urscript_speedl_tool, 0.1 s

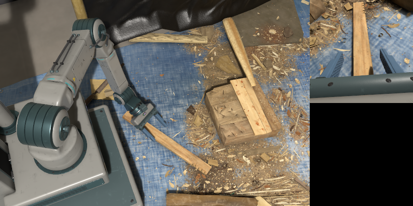R -21 1310 619, 64 59 -50, -61 0 -79, 74. Camera 1374, -2 86 50, 100 3 0

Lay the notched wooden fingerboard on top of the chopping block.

speedl(in_tool([-0.065, -0.006, 0.084, 0.00, 0.00, 0.00]), a=5)
rq_move(84)
